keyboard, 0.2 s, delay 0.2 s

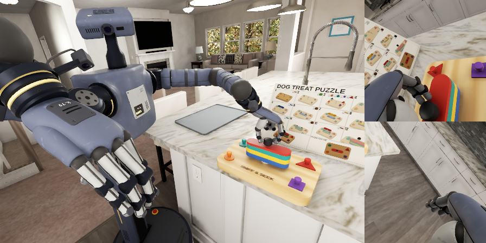R -114 176 196, 0 100 0, 94 0 -34, 96, tips 15 -12 123, 21 106 124, 4 106 125, -13 107 122, -28 104 102. L 293 358 576, 0 100 -1, -99 0 11, 36, tips 15 -21 124, 24 -72 125, 7 -72 125, -10 -40 66, -22 -39 59. Base. Camera 1409, -4 40 92, 100 9 0

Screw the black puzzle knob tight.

L> a1 q12 x23 thumb 0 -2 0 index 0 1 0 middle 0 1 0
